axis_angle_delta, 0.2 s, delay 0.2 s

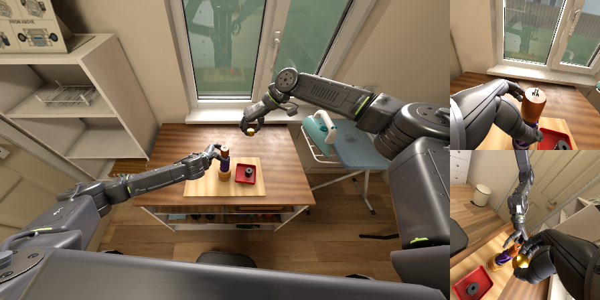R 547 -58 351, 0 0 -100, -22 98 0, 22, tips 12 21 104, 21 55 105, 5 56 105, -8 36 47, -18 35 42. L 537 46 208, 30 -69 -66, -91 -41 2, 64, tips 13 0 104, 20 -78 105, 5 -77 105, -9 -34 52, -18 -33 47. Base. Head 5 52. Camera 130 6 762, 61 5 -79, 8 -100 0

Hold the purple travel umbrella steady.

right position: -0.6 6.8 0.0; rotation: -0.01 -0.02 1.00 16.0; gripper: 0.7; thumb: 0.1 1.5 -0.4; index: -0.2 -0.8 -0.2; middle: 0.0 -0.8 -0.3; ring: 0.0 0.0 0.0; little: 0.0 0.0 0.0
left position: 0.0 0.0 -3.5; rotation: -0.81 -0.47 0.34 8.9; gripper: 6.4; thumb: 0.0 -0.1 0.0; index: 0.0 0.0 0.0; middle: 0.0 0.0 0.0; ring: 0.0 0.0 0.3; little: 0.0 0.0 0.1
base: 0.0 0.0 0.0
